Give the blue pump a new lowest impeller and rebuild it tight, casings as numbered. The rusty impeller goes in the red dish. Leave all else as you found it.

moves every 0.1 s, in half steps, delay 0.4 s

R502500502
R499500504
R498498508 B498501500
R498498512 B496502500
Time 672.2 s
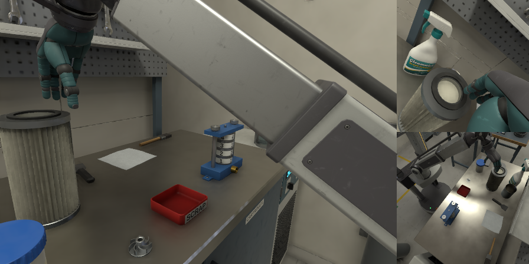C515 R440512355500600501426499567093t515490622i521603619m504605623r487605619l472601598e483475332

R497498514 B495503500
R494500517 B493504500
R494500521 B491504500
R493500523 B490505500
R492500527 B489506500
R490500529 B488507500
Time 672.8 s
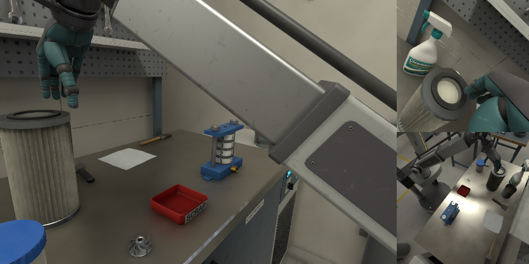C515 R439512355500600501426499567093t515490622i521603619m504605623r487605619l472601598e483475332

R490500529 B487507500
R489500532 B486507500
R489500534 B486507500
R491498533 B486507500
R489500532 B486508500
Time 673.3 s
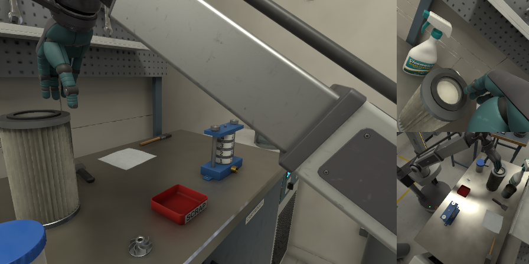C515 R439512355500600501426499567093t515490622i521603619m504605623r487605619l472601598e482474332

R489500532 B486508500
R490500531 B486507500
R492500529 B487506500
R492498529 B488506500
R490500527 B489506500
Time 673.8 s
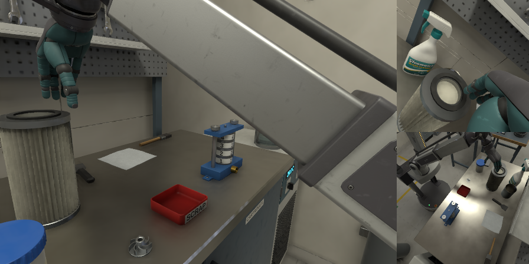C515 R439512355500600501426499567093t515490622i521603619m504605623r487605619l472601598e482474331

R491500523 B490505500
R494500519 B492504500
R497500516 B494503500
R497502514 B495503500
hold
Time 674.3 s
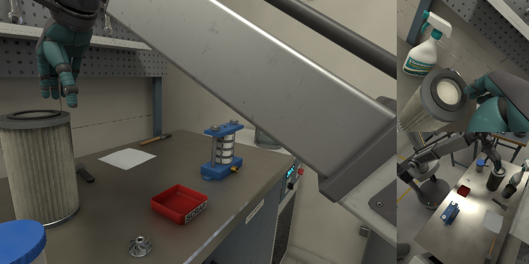C515 R439512355500600501426499567093t515490622i521603619m504605623r487605619l472601598e482474330

R499500504
hold
hold
hold
hold
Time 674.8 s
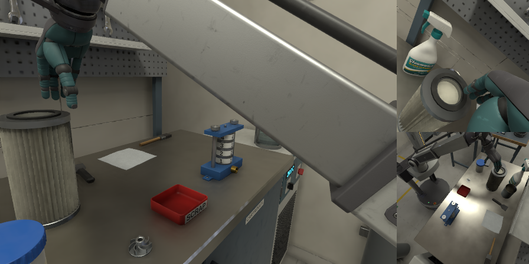C515 R439512355500600501426499567093t515490622i521603619m504605623r487605619l472601598e482474330

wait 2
Re500500502
R502502502
Re502500500
Re502498498
Re500496500
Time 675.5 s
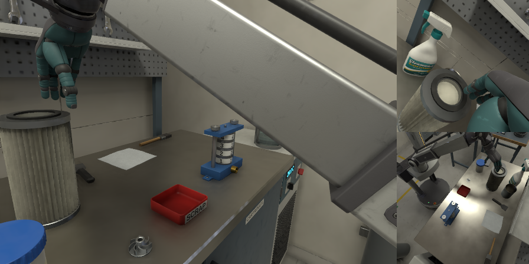C515 R439512355500600501426499567093t515490622i521603619m504605623r487605619l472601598e482474330

Re500500500
Re500498500
Re502498500
Re502496500
R499502504e500498500
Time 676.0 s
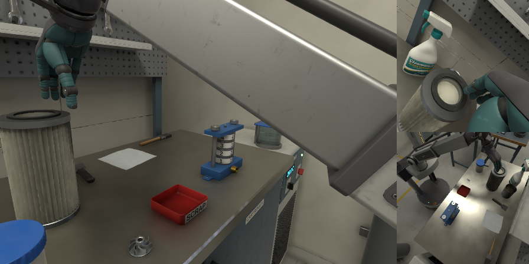C515 R439512355500600501426499567093t515490622i521603619m504605623r487605619l472601598e482473330

Re500496500
Re500496500
Re502494498
R502500502e502494498
Re502496500
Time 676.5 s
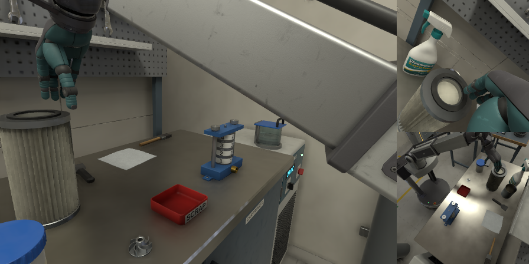C515 R439512355500600501426499567093t515490622i521603619m504605623r487605619l472601598e483473330

Re502494498
Re502496500
Re502494498
Re500494498
Re502494498
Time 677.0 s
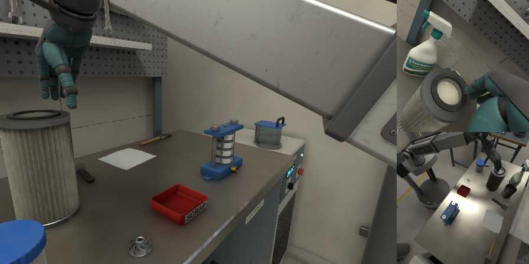C515 R439512355500600501426499567093t515490622i521603619m504605623r487605619l472601598e483471329

Re502494498
Re500496500
Re500494500
Re502494500
Re500494500
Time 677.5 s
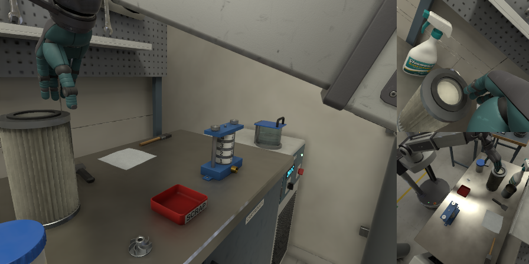C515 R439512355500600501426499567093t515490622i521603619m504605623r487605619l472601598e484470329

Re502494498
R500498502e500494500
hold
Re500496500
Re500498500
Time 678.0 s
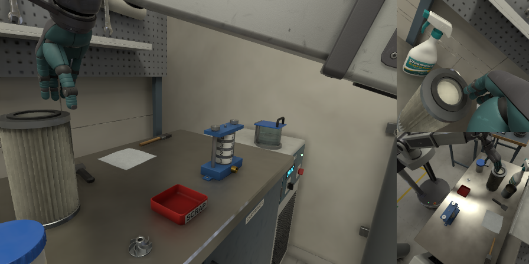C515 R439512355500600501426499567093t515490622i521603619m504605623r487605619l472601598e484468329

hold
hold
R502498502
hold
hold
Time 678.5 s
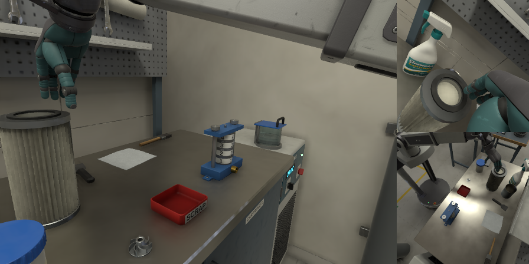C515 R439512355500600501426499567093t515490622i521603619m504605623r487605619l472601598e484468329

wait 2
Ri501500500r500490503l500497501
Ri502500500m501500500r500466500l501481506
Ri502500500m502500500r502439482l505453501
Rm502500500r503442465l509439479
Rr505463460l509453470
Rr503486474l507478475
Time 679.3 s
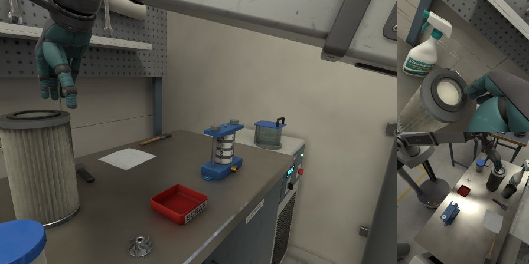C515 R439512355500600501426499567093t515490622i522603619m504605623r487600621l472599599e484467329

Rl502494486
R501500504t500501500m500499500r500498495l502498493
R514502513500510500500t500504500i500497501m500496500
R530504525500522500500t500508500i500493502m500493500
R549506537500538500500t500510500i500491503m500490500
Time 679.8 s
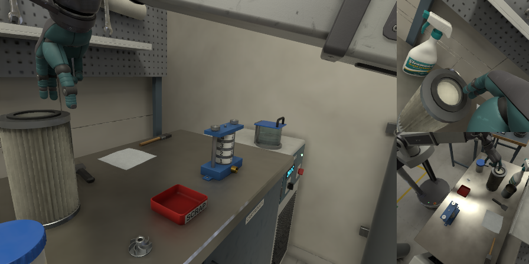C515 R439512355500600501426499567093t515490622i523603619m506605623r491532581l481534577e484467329

R563510550500550500500t500511500i500492502m500489500
R572512556500554500500t500511500i500493502m500489500
R574512556500556500500t500511500i500493501m500489500
R574512556500556498500t500509500i500491501m500489500
R572512556500556498500t500507500i500490501m500489500
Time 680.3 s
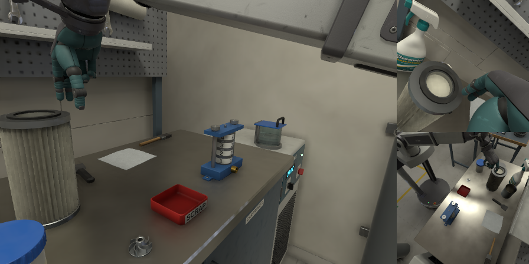C515 R446513361500600501441499581082t515499622i523596621m506596623r491531578l481532571e489469330

R572512556500556498500t500505500i500489500m500495500
R574512558500558498500t500505500i500491500m500495500
R574512558500558498500t500505500
R572512556500556498500t500504499i500499500m500493499r500500499l501500499
R572512556498556500500t500495500i500499500m500499500l501500500
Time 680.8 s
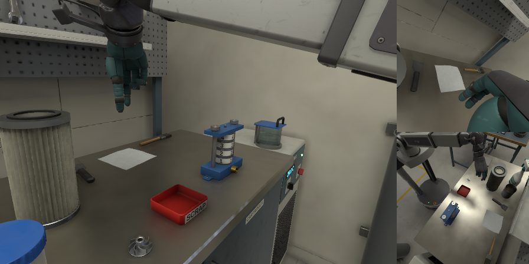C515 R466516375499600501488499599053t515513622i523583623m506579623r491531578l481532571e495472337

R572512556498558500500t500498500
R572512556500558498500t500502500
R572512556500556498500t500504500
R574512558498556498500t500510498i500494499m500494498r500500499l501500499
R574512558498556498500t500501500i501500500m501500500r500501500l500501500
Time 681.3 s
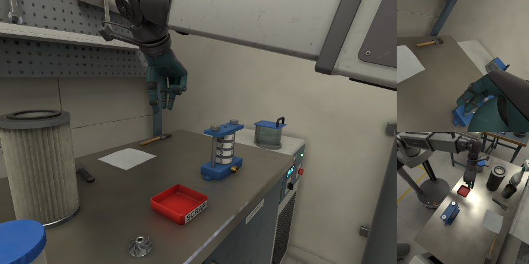C515 R485520390499600500539500592044t515516622i523576623m506574623r491531578l482532570e498474351

R572512556500556498500i500501500m500501500r500501500
R569510553500554498500t500497501i500503500m500503501r500500501
R556508544500544500500r500499500
R539506531498530500500
R521504517498516498500r500500499
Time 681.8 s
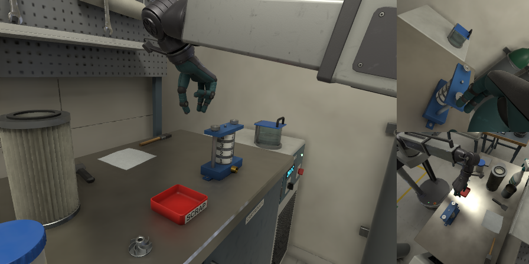C515 R505523405499600500580500560036t515522621i524573623m506573622r491532578l481532570e504477371

hold
hold
R502516502
R503534505
R503540505
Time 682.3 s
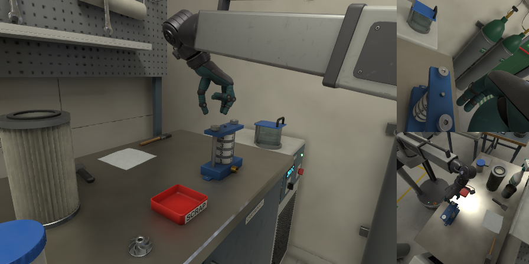C515 R516525413500600500594500534040t515520622i524575623m506575623r491531578l481533570e507478382

R501538504
R500532502
R500526502t500502500m500498500
R500516502t500506500i500496500m500494500
Rt500509500i500493500m500491500
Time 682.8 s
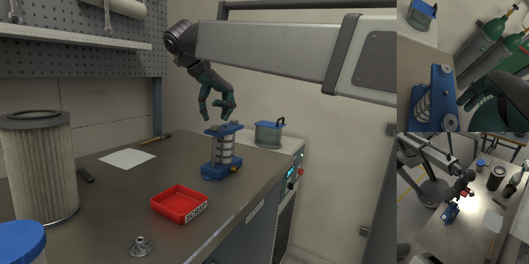C515 R516531414500600500594500534040t515520622i524575623m506575623r491532578l481533570e508485383

R500502500t500505500i500490500m500495500
Rt500504500i500497500m500495500
Rt500504500i500496500
Rt500505499i500499500m500497499l501500500
Rt502518493i499491498m500491496r500499496l501499497
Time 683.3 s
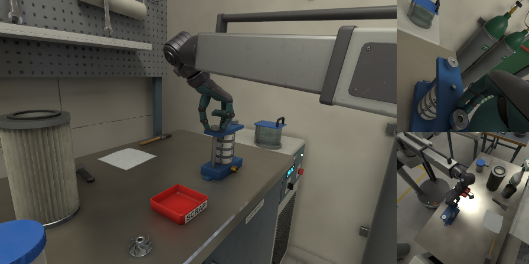C515 R516536414500600500594500534028t515526622i524570623m506568623r491532578l481533570e508488383

Rt502522491i499489497m500488495l502499496
R502500502500492500500t502522491r500499496
R502500502500454502500i498488497m499487495r500499496l502500496
R502500500500414502500t503523491m499487495r500499496l501500496
R502500500502394502500t503521492i498489498m499488496r500499496l501499496
R500500500502388502500t502523491i498488497r500499496l501499496
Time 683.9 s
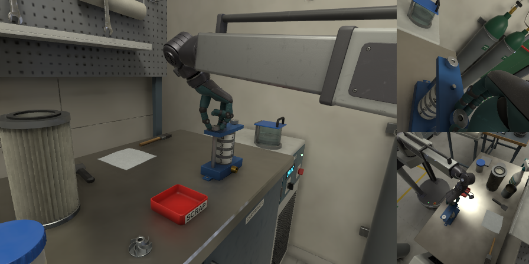C515 R516537414500600500594500534020t515531621i524565623m507565622r492531575l482532567e508488382

R500500500502388502500r500499496l501500496
R500502500502388502500
R502502500502388502500t499519493i499490498m501491497r500499496l500500497
R502500502500388502500t499517494i499491498m501493497r500500496
R500500502500388502500t498515494i499492498r500500496
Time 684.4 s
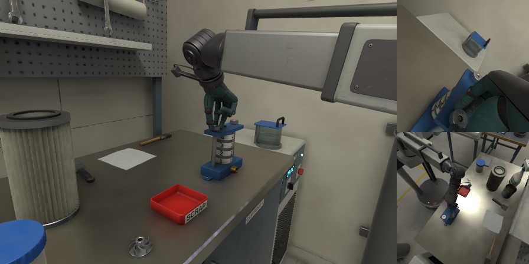C515 R516536413500600499538501593019t517530622i523565623m505564623r492529570l483531561e528488367

R500500502499388504500t498513495i499493498m500494497r500500497
R502500502499386504500t498512496i499494499m500494498r500500497
R502500502499386504500t499514495i499493498m500493497
R500498502500388502500t500519493i498490497m500490496
R499498504500396502500t500514495i499492498m500492497r500500499
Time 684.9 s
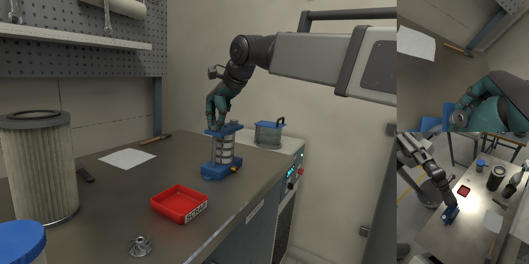C515 R517536413501600500440501580020t516530622i524565623m506564623r492528565l483531557e550488374

R499498504498434502500t500505499i500498500m500498500
R500498502498484502500t500499500i500501500m500501500r500500501
R500500502498542502500r500500501
R500500500498586500500t499499500i500501500m500501500r499500500
R498500498498608500500i500501500m500501500r500500499
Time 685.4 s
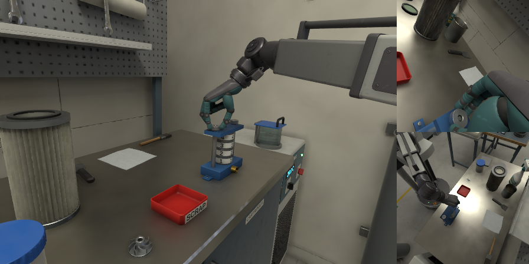C515 R517536414500600501400500496020t516530622i524565623m506565622r492528564l483531556e554488396

R496500499500612498500t500497500i500503500m500503500
R498500500500612498500t500494500i500506500m500507500r500500503l500500502
R498500500500612498500r499501506l500500505
R498500502502612498500m500504500l500501510
R496500501502612498500r499502508l500501506
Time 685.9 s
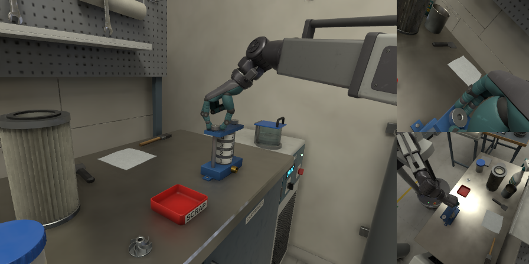C515 R517536413500600499415501552025t516528622i524568623m506567623r492528565l483531557e553489378

R496500501502614498500m500499500r500502506
R497500504500614498500t500502500i499499500m500498500r500502505l500501507
R497500504501612496500t500505500i499496500m500495500
R498498502499612496500m500495500
R498498502498612498500t500504500i500496500m500495500
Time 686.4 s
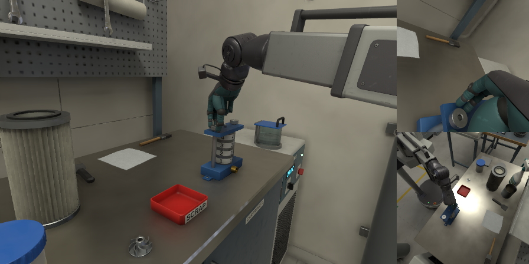C515 R517536413499600499499501600036t515522622i524573623m506574623r491530574l483531564e533488366

R497498504498606498500t499504500i500495500m500495500l500501501
R498500502499568496500
R500500502498520498500t500507498i500497499m500496498
R500500500498462500500t503524490i499489497m499486494r500499496l501500497
R500500500500416500500t505534483i498483495m499480491l501499496
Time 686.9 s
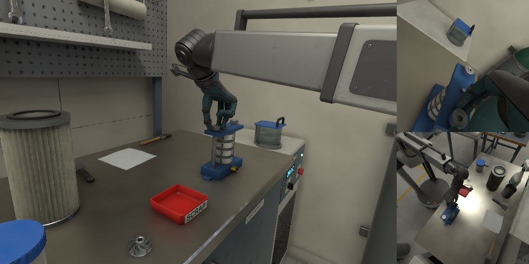C515 R516536413499600500585501553026t515527622i523569623m506567623r491532579l482532570e510488379

R502500498500392500500t504533483i498484495r500499496
R502500500500388500500t503534482i498484495m499480491r500499496l501499496
R502500500502388502500t502532483i498485495m498482491r500499496l501499496
R502500500502386502500t501528486i498488496m498484493r500499496l501500496
R502500502500386502500t500524489i498490497m499487494r500499496l501500496
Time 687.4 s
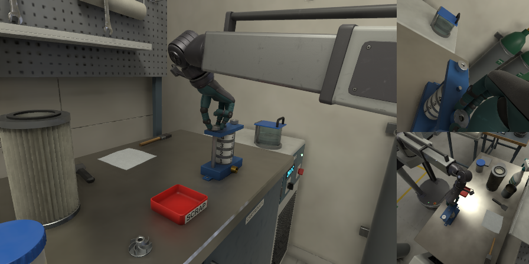C515 R516536413500600500572500569018t517532621i524564622m507565623r492531576l483532567e518488372

R504500503500388502500t498518492i498492498m501490496r500499496l501500496
R504500503501388504500t497515494i499494499m501491497r500499496l501500496
R502500502501388504500t497514495i499495499m501492497r500499496l500500497
R501500504500386502500t497515494i499493498m500491496r500500496
R501498504500386502500t498517494m500490496r500500496
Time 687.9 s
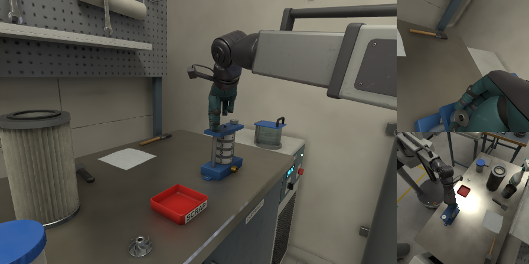C515 R516536413501600499477501597018t518532621i524564622m505565622r492529570l483531561e542488368

R501498506499386504500t499520492i499492498m499488495
R501498506499394504500t500518493i499493498m499490496
R501498506498434502500t500506498i500498500m500497499r499500500
Rt500499500i499500500m501500500r500500501
R499498504t499499500i500501500m500501500
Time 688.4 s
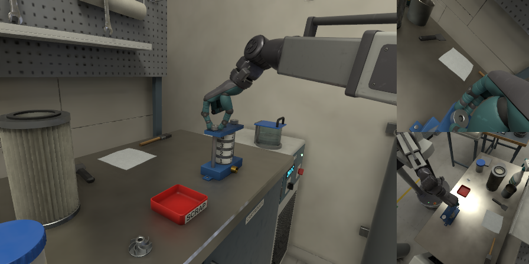C515 R517536413501600501405501530019t516531621i524564622m507566622r492529565l483531557e555488389

Rt498499500m500501500
Rt498499500i500501500m500501500
Rt499497500i500502500m500503500
Rt499493500i500506500m500505500r500500503l500500503
Rt499494500i500507500r500501506l500500505
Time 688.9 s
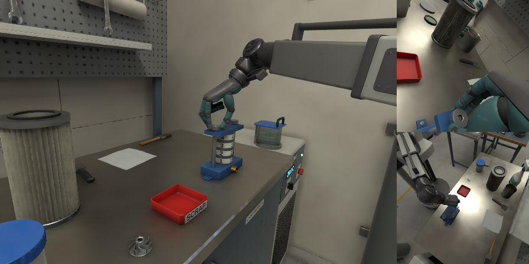C515 R517536413500600500400500492022t517529621i524566622m506567623r492529566l483531557e554488397

Rm500503500l499501510
R498500500500526500500i500502500r499502507l499502508
R498502500500568500500i500499500r499502505l499501505
R498502498500600500500r499501503l500501502
R498500498500610498500r500501502l500501502
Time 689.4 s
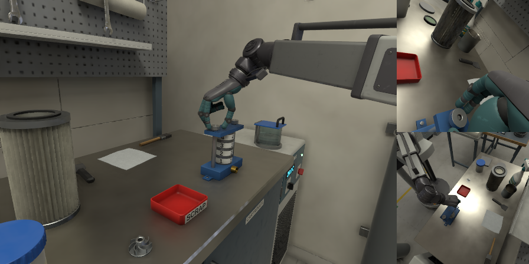C515 R517536414500600500400500492035t516523621i524573623m506572623r492529570l483531561e554488397

R496500499502612498500l500501502
R496500499502612498500
R496500499502612498500r500500501l500500503
R496498501502612498500i500501500
R497498504502612498500l500500501
